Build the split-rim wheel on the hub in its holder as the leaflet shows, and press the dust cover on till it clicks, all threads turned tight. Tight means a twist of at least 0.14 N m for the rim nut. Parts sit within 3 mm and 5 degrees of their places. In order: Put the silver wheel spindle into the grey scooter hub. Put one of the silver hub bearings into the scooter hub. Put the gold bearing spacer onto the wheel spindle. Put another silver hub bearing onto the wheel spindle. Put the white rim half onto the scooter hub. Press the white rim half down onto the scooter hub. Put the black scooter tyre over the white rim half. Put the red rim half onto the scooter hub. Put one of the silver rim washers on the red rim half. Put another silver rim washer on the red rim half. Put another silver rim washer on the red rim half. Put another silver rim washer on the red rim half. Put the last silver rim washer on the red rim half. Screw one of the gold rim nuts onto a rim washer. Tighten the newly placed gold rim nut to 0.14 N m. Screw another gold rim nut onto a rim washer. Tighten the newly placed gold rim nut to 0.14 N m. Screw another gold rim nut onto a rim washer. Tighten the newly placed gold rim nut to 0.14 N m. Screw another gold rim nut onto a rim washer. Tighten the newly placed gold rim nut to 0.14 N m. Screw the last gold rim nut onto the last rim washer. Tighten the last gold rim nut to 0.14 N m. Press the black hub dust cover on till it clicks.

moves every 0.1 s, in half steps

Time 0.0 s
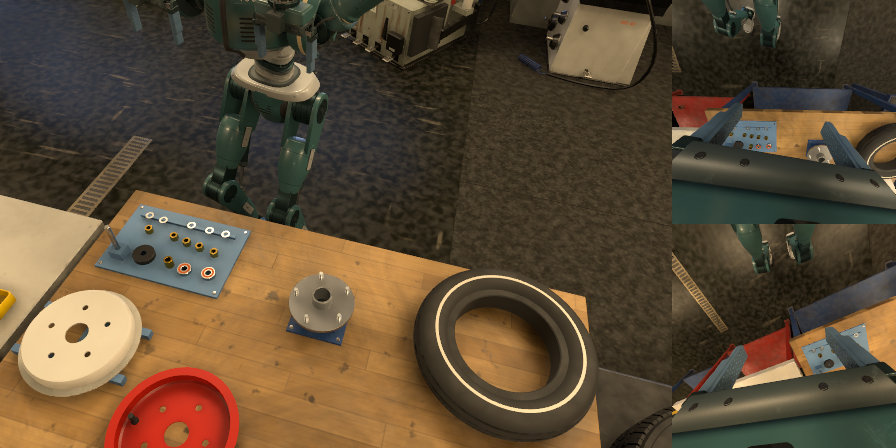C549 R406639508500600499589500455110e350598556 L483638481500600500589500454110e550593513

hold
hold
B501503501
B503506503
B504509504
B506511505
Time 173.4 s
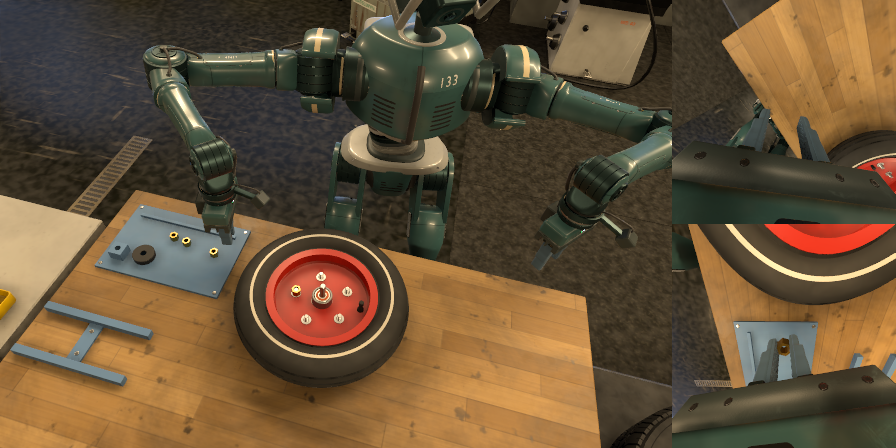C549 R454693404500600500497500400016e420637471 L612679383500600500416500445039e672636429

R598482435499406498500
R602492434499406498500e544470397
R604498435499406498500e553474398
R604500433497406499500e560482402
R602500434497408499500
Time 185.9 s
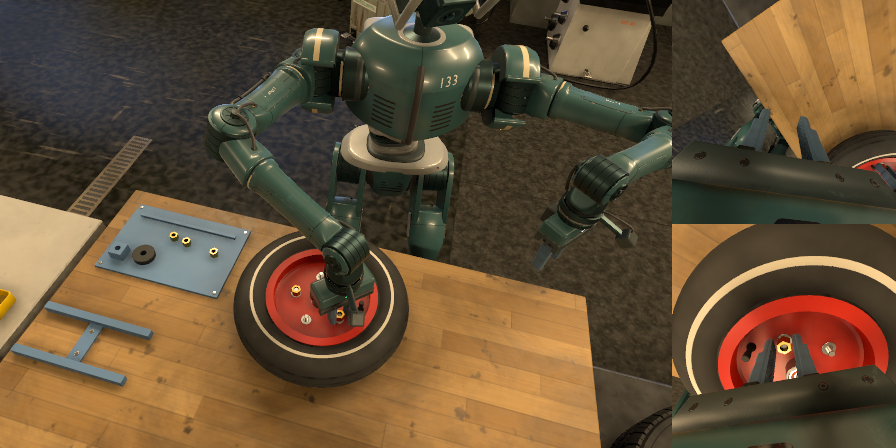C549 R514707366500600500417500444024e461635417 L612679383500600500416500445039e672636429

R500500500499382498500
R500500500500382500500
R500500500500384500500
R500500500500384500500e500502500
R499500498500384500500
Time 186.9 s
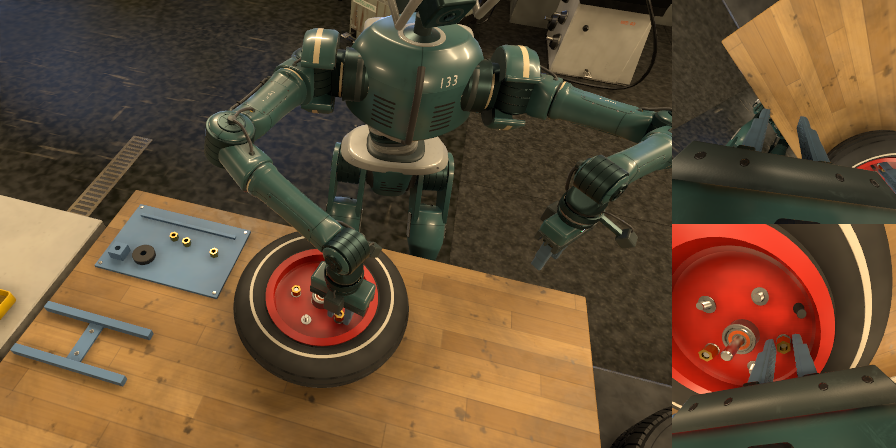C549 R514707366500600500588500453024e461638417 L612679383500600500416500445039e672636429

R500500500500382500500
R500502500500400500489
R500500500500478500500
R500498500500566500500
R500500500500608500500
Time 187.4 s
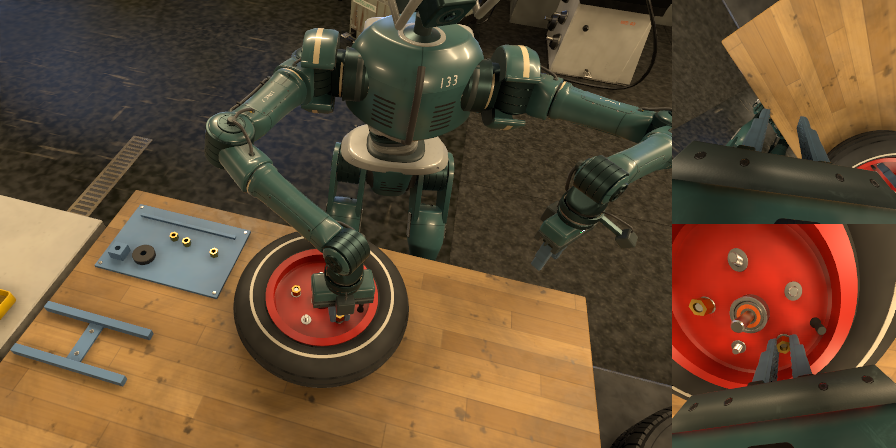C549 R514707366500600500600500502017e461639417 L612679383500600500416500445039e672636429

R500500500500616500500
R502500499500618500500e504488499
R502500499500618500496
R502500499500616500500
R502500499500618500500
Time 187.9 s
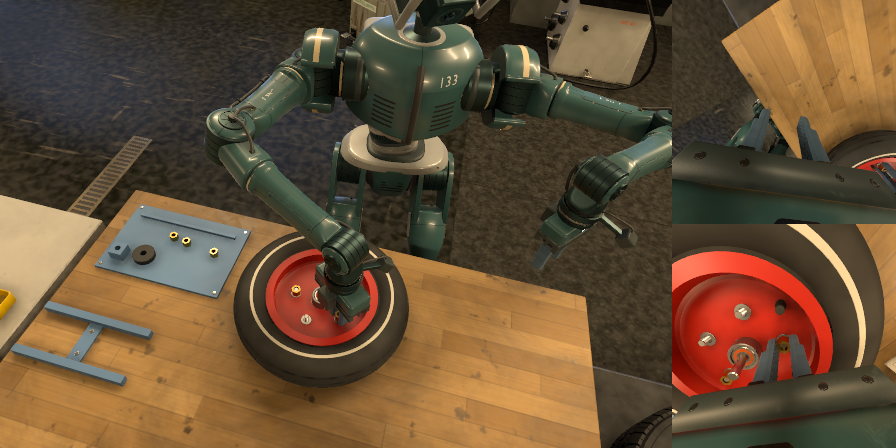C549 R513707366500600500558500419016e461637417 L612679383500600500416500445039e672636429

R502500499501618502500
R502500499501618502500
R502500499500618500500
R502500499500618500500e501488502
R502500499500618500500
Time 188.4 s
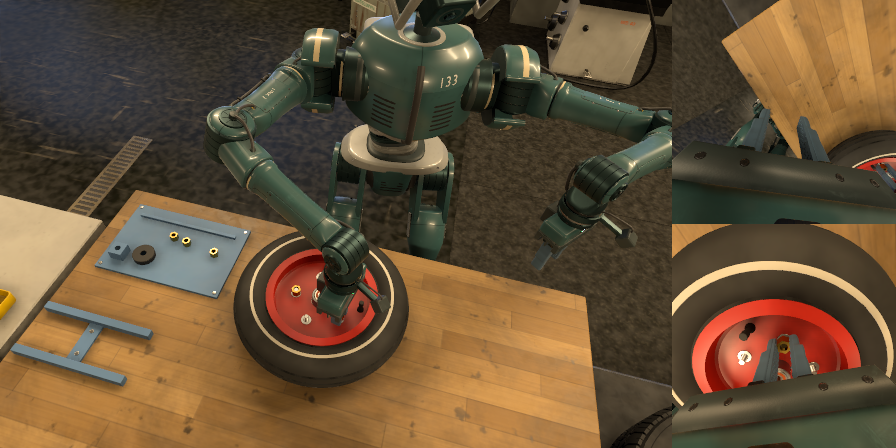C549 R513707366500600500445500416016e461636417 L612679383500600500416500445039e672636429

R502500499500618500500
R501500497500616500500
R501500497501618502500
R501500497501616502500e506484500
R501500497500616500500
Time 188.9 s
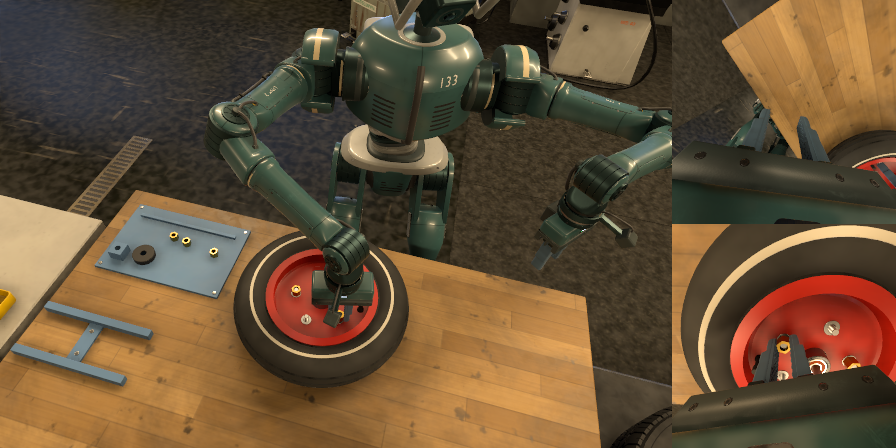C549 R514707366500600500400500500016e462633417 L612679383500600500416500445039e672636429

R501500497500616500500
R501500497500616500500
R499500498501616502500
R499500498501618502500
R499500498500618500500
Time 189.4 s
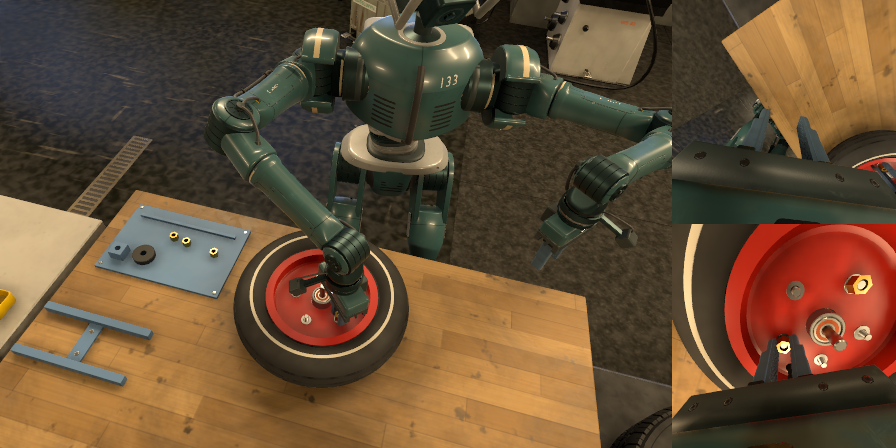C549 R514707366500600500463500593016e463631417 L612679383500600500416500445039e672636429

R500500500500610500500e508484499
R500500500500570500500
hold
R500500500500504500500
hold
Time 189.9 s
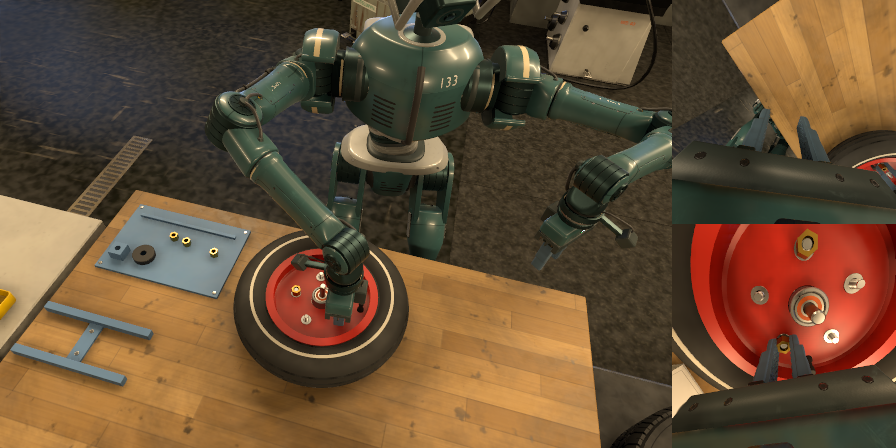C549 R514707366500600499515501599016e464628417 L612679383500600500416500445039e672636429

hold
R500500500500450500510
R500500500500402500508
R500500500500384500500
R500500500500382500500
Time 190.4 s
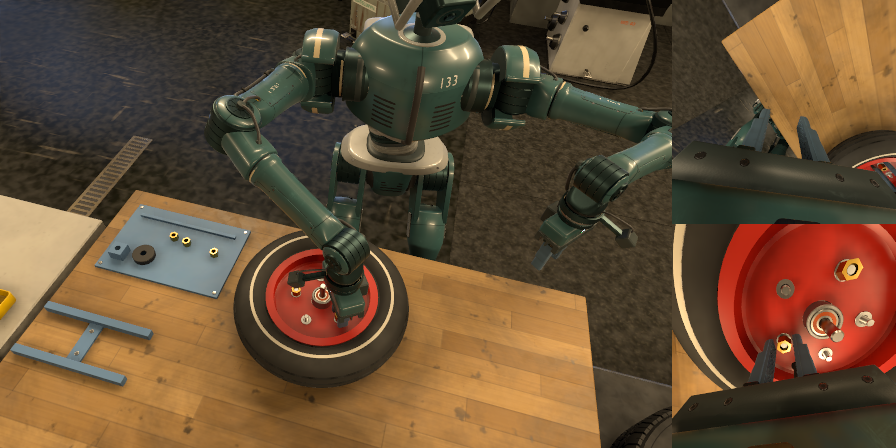C549 R514707366500600500459500591024e463631417 L612679383500600500416500445039e672636429

R500500500500384500500
R499500498499382498500
R499500498499382498500e496504501
R500500500500384500500
R501500502498384501500
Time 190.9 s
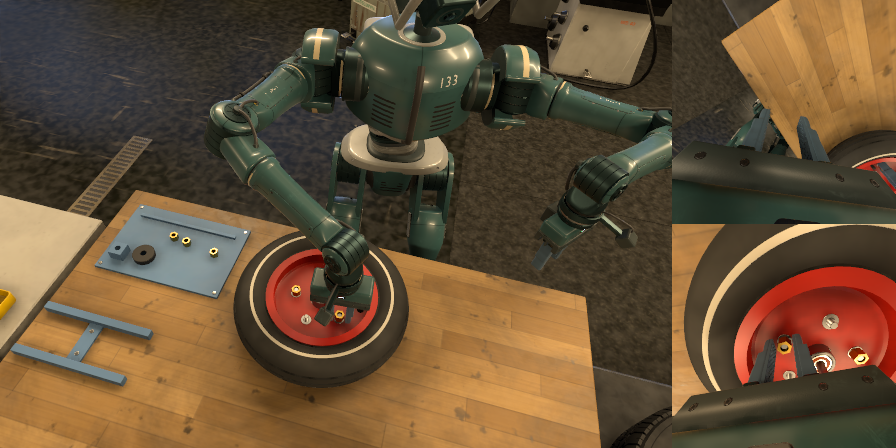C549 R514707366500600500401500517024e462633417 L612679383500600500416500445039e672636429

R500500500499384498500
R500500500499382498500
R500500500500384500500
R500500500500384500500
R500500500499384498500e498502501
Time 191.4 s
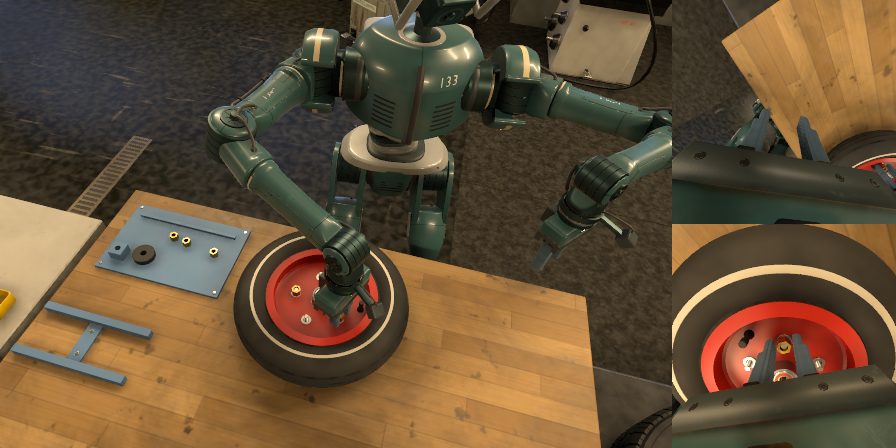C549 R514707366500600500439500421024e461636417 L612679383500600500416500445039e672636429

R500500500499382498500
R500500500500384500500
R500502500500384500500
R500500500499384498500
R500500500499382498500
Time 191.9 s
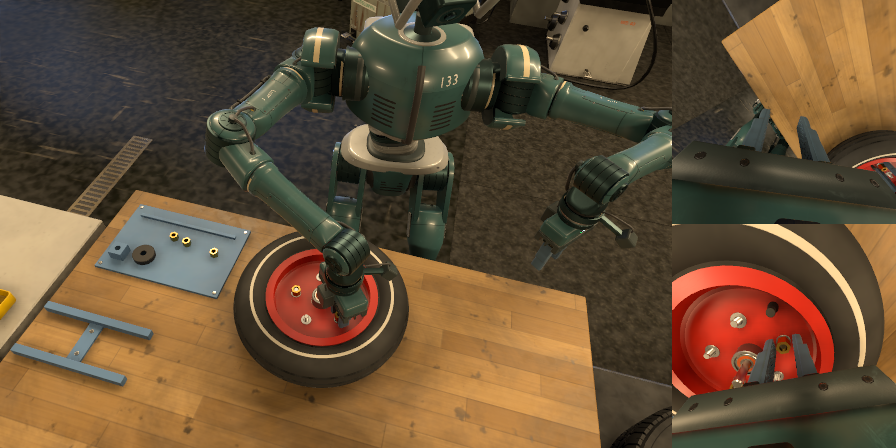C549 R514707366500600500552500415024e461638417 L612679383500600500416500445039e672636429

R500500500500384500500e502500499
R500500500500382500500
R500498500499382498500
R498500501499382498500
R499500498498398501489
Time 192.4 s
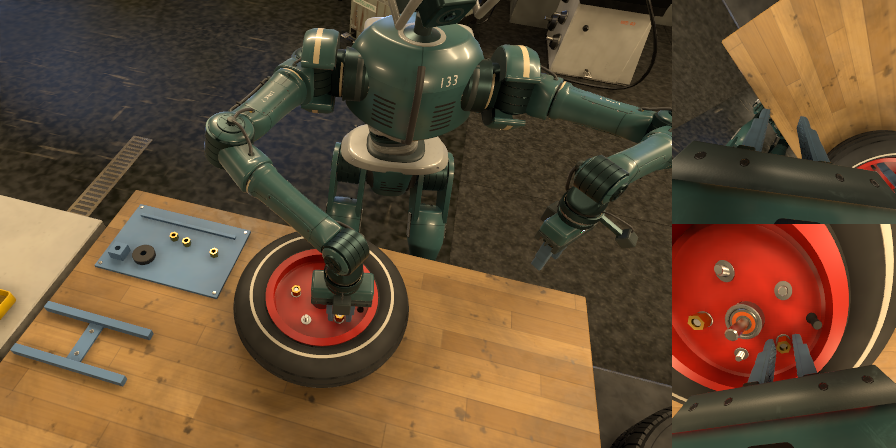C549 R514707366500600500600500507024e460639417 L612679383500600500416500445039e672636429

R500500500498480501500
R503500501500568500500e502492499
R500500500502610499500
R500500500502616499500
R502500499501618502500
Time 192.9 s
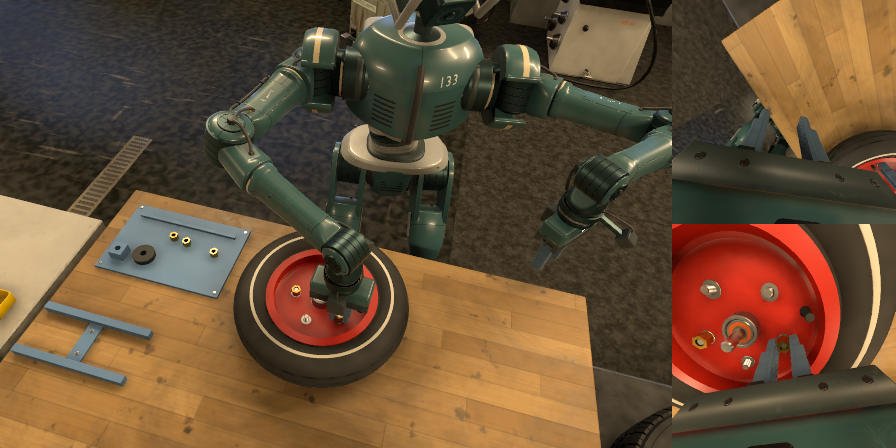C549 R513707366500600500596500471017e460639417 L612679383500600500416500445039e672636429

R502500499501618502496
R502500499500616500500e504490499
R502500499500616500500
R502500499500618500500
R502500499500618500500
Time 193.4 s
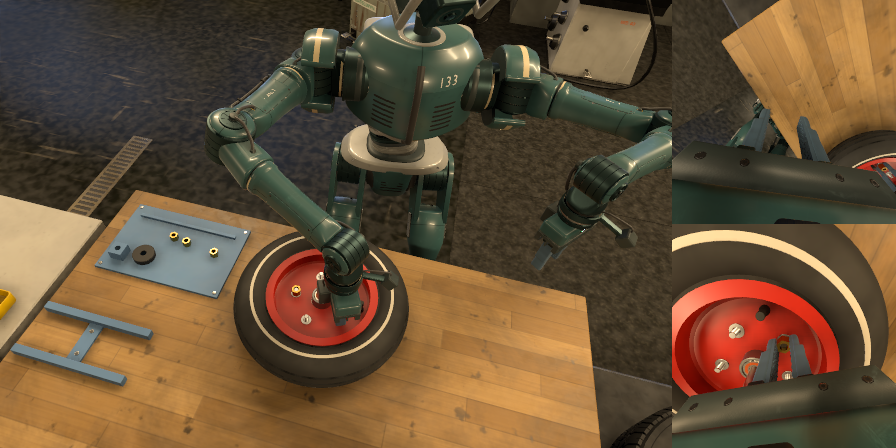C549 R513707366500600500508500400016e461637417 L612679383500600500416500445039e672636429

R502500499500620500500
R502500499500618500500
R502500499501616502500e508488497
R502500499501618502500
R502500499500620500500
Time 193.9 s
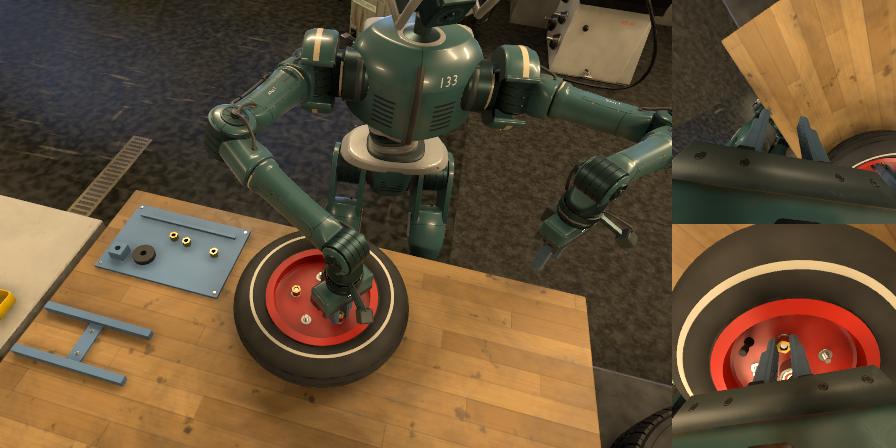C549 R513707366500600500415500448016e462635417 L612679383500600500416500445039e672636429

R501500497500618500500
R501500497500618500500
R501500497500616500500e506490498
R501500497500616500500
R501500497501618502500
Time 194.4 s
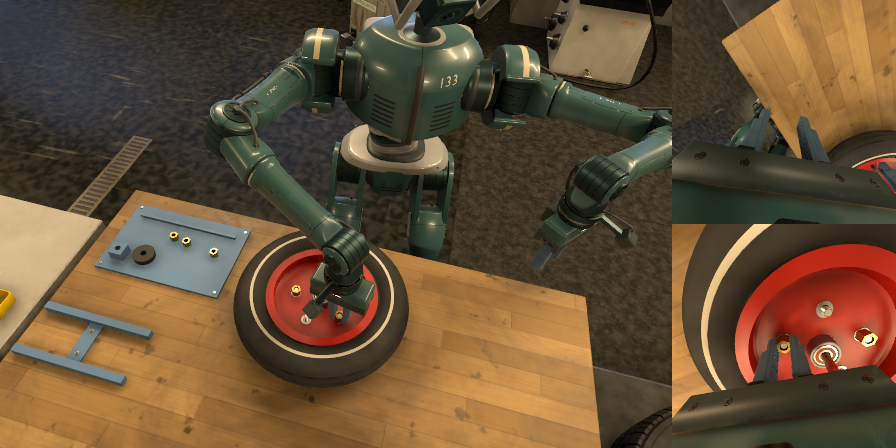C549 R514708366500600500415500552016e462633417 L612679383500600500416500445039e672636429

R499500498501616502500
R499500498500616500500e506484500
R500500500500618500500
R500500500501610502500
R500500500501570502500
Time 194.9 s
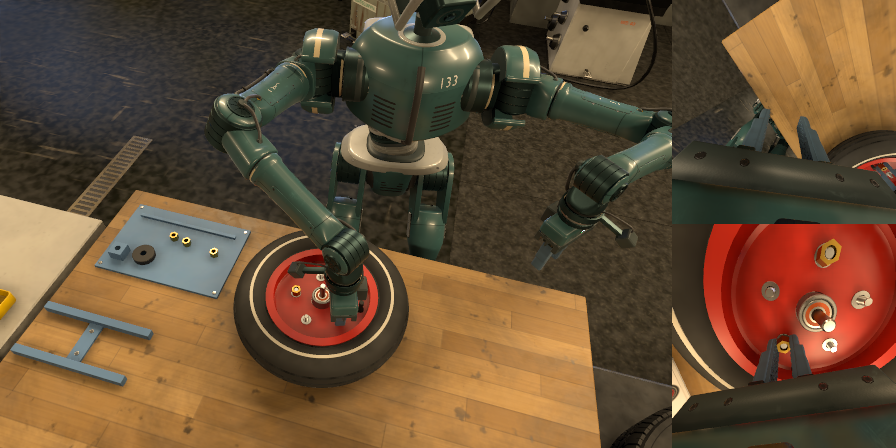C549 R514708366500600500494500600016e464629417 L612679383500600500416500445039e672636429

R500500500500526500500
hold
hold
R500500500500452500510
R500500500500402500508
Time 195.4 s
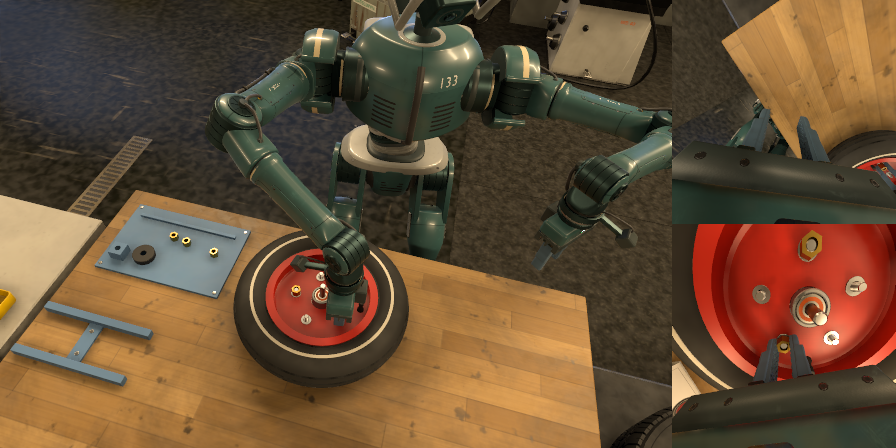C549 R514708366500600500502500600017e464629417 L612679383500600500416500445039e672636429

R500500500500384500500
R500502500500382500500
R499500498499384498500
R499500498499382498500e494506502
R500500500499382498500
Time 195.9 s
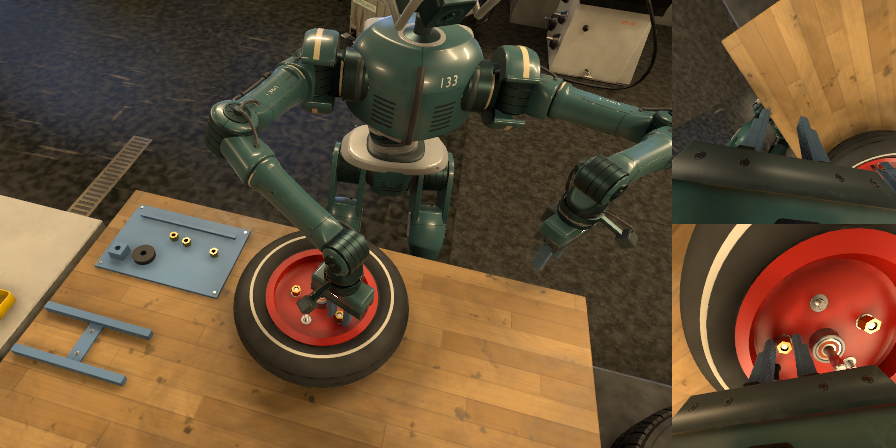C549 R514708366500600500418500558024e462633417 L612679383500600500416500445039e672636429

R501500502500382500500
R500500500500382500500
R500500500499384498500
R500500500499384498500
R500500500497382499500e498500501
